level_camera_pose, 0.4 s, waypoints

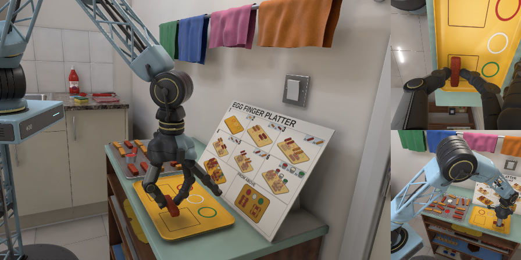R -44 354 620, 1 100 2, 90 -2 44, 16, tips 0 -22 176, 30 120 161, 0 18 179, -30 120 161. Camera 1277, 1 27 96, 100 -5 0
R489589405501600502590498544016t500500500i500500500m500500500r500500500

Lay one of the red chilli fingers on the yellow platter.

R490590402502600501590498544001t500502499m500496498r500500501
